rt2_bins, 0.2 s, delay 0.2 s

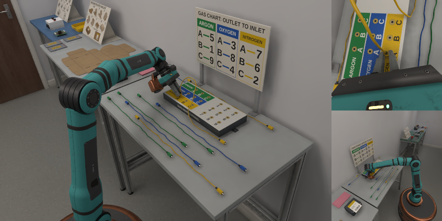R 714 221 942, 22 -54 -81, -93 -37 0, 13. Base. Camera 20 -823 1717, 41 71 -57, 83 -55 -8

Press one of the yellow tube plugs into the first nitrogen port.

0 128 128 129 128 128 127 187 128 128 128
